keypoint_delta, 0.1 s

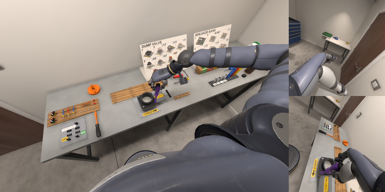R 76 500 375, 1 100 1, -100 1 5, 20, tips 15 28 124, 24 60 125, 5 66 124, -11 43 56, -22 42 51. L -506 150 99, -65 54 53, 63 0 78, 96, tips 15 12 123, 21 -106 124, 4 -106 125, -13 -107 122, -28 -104 102. Base. Head -22 57. Camera 1614, 0 84 54, 100 0 0

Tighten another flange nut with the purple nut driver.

R499506501484500491516500505t503525491i498489496m500485494r500500500l501500501 L499501503500500500500500500 B500500500 E501499
